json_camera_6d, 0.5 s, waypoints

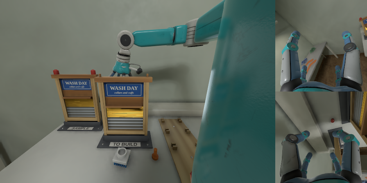R -92 -32 485, -20 85 49, -90 4 -43, 80, tips 0 -47 123, 47 0 123, 0 47 123, -46 0 123. L -461 -147 -253, -55 -16 82, 83 -23 51, 126, tips 0 73 123, 73 0 123, 0 -73 123, -73 0 123. Base. Head -54 16. Camera 322, 0 -96 -28
{"right": {"position": [-0.092, -0.032, 0.485], "rotation": [0.382, 0.527, -0.759, -0.903, 0.037, -0.429], "gripper": 0.080, "thumb": [0.000, -0.047, 0.123], "index": [0.047, 0.000, 0.123], "middle": [0.000, 0.047, 0.123], "ring": [-0.046, 0.000, 0.123]}, "left": {"position": [-0.461, -0.147, -0.253], "rotation": [-0.111, -0.960, -0.257, 0.828, -0.232, 0.510], "gripper": 0.126, "thumb": [0.000, 0.073, 0.123], "index": [0.073, 0.000, 0.123], "middle": [0.000, -0.073, 0.123], "ring": [-0.073, 0.000, 0.123]}, "base": [0.000, 0.000, 0.000], "head": [-0.950, 0.279]}

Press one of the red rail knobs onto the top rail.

{"right": {"position": [-0.121, 0.105, 0.497], "rotation": [0.697, 0.197, -0.690, -0.717, 0.190, -0.671], "gripper": 0.080, "thumb": [0.000, -0.047, 0.123], "index": [0.048, 0.000, 0.123], "middle": [0.000, 0.047, 0.123], "ring": [-0.047, 0.000, 0.123]}, "left": {"position": [-0.462, -0.147, -0.253], "rotation": [-0.111, -0.960, -0.257, 0.828, -0.232, 0.510], "gripper": 0.126, "thumb": [0.000, 0.073, 0.123], "index": [0.073, 0.000, 0.123], "middle": [0.000, -0.073, 0.123], "ring": [-0.073, 0.000, 0.123]}, "base": [0.000, 0.000, 0.000], "head": [-0.948, 0.279]}
